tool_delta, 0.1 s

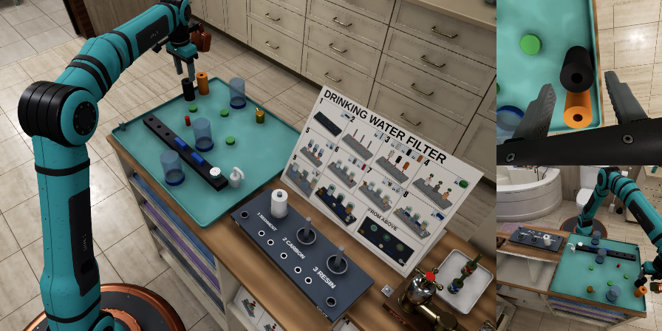R -240 737 1105, 0 100 0, -73 0 68, 56. Camera 844, -2 74 67, 100 3 0

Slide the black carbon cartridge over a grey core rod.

R500500512
